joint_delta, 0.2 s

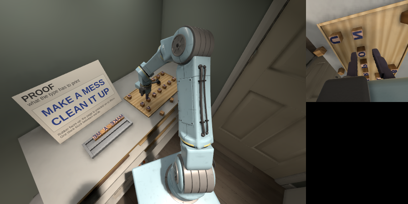R joints 17 35 28 108 -36 50 -109, 542 30 75, -1 0 -100, 86 50 -1, 34. Torso joints 461. Head -18 49. Camera 14 160 645, 63 -21 -75, -31 -95 0

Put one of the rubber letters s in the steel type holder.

R550530495440488535421500
